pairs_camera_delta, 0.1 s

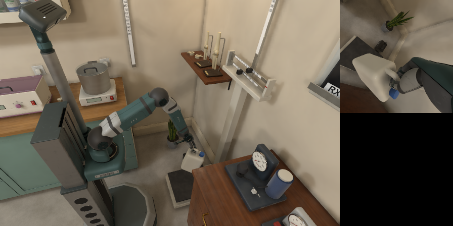R 176 273 1310, 42 88 22, 16 -30 94, 0, tips 18 43 123, 21 53 125, 5 61 124. Camera 1740, 0 -76 -65

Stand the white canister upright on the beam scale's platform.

position x=-1 y=+33 z=+42 rotation rx=+0.2 ry=-0.5 rz=-0.8 thumb thumb_x=+2 thumb_y=+30 thumb_z=-17 index index_x=-2 index_y=-22 index_z=-11 middle middle_x=+0 middle_y=-8 middle_z=-3
